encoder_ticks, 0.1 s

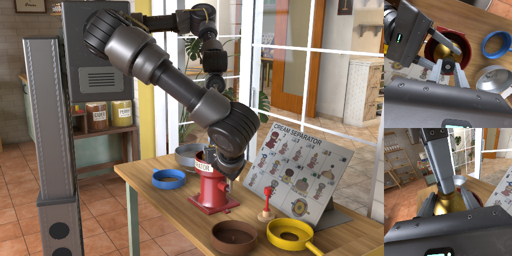R joints 54 28 -116 88 23 24 54, 435 21 223, 6 99 -10, 100 -6 1, 60. L joints 98 -4 -125 102 -53 1 32, 434 22 256, 0 0 -100, -32 95 0, 29. Torso joints 918. Base. Camera 28 -1229 678, 24 93 -28, 97 -25 0
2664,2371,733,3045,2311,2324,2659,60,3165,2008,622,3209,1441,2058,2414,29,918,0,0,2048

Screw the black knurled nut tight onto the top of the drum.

2666,2369,727,3038,2299,2316,2660,54,3185,1991,587,3207,1483,2076,2086,1,917,0,0,2048
